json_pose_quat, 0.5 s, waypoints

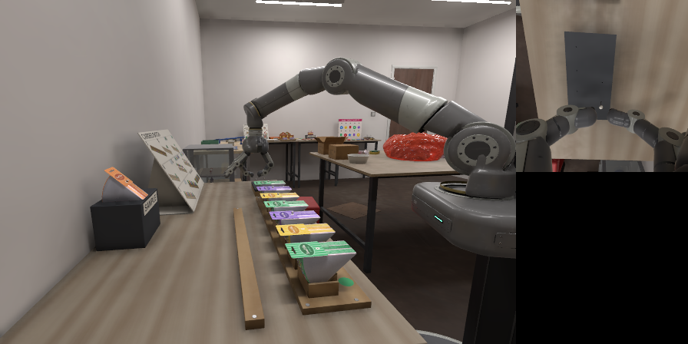R 669 -390 841, 1 0 -100, 95 31 1, 13, tips 0 -19 158, 30 125 156, 0 17 160, -30 125 157. Base. Camera 453 682 1071, 18 -96 -19, -98 -18 -1
{"arm": {"position": [0.669, -0.390, 0.841], "rotation": [0.004, 0.586, 0.810, 0.006], "gripper": 0.013, "thumb": [0.000, -0.019, 0.158], "index": [0.030, 0.125, 0.156], "middle": [0.000, 0.017, 0.160], "ring": [-0.030, 0.125, 0.157]}, "base": [0.000, 0.000, 0.000]}

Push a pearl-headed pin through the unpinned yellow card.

{"arm": {"position": [0.669, -0.389, 0.828], "rotation": [0.005, 0.586, 0.810, 0.006], "thumb": [0.000, -0.020, 0.158], "ring": [-0.030, 0.124, 0.157]}}
